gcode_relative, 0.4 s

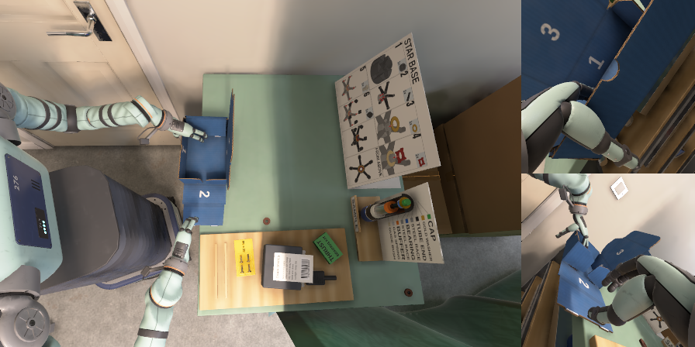R 373 -123 53, 35 46 -82, 49 66 57, 36, tips 13 15 105, 18 63 105, 4 63 105. L 448 180 10, 15 5 -99, -88 46 -10, 81, tips 13 10 103, 18 -80 106, 3 -89 105. Base. Camera 493 -245 930, 15 24 -96, 94 -33 7

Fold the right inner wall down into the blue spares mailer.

T1 G91 G1 X2.3 Y10.5 Z-35.3 A0.1 B-0.3 C-2.1 S36.0
T2 M100 (index) -0.8 2.7 0.2
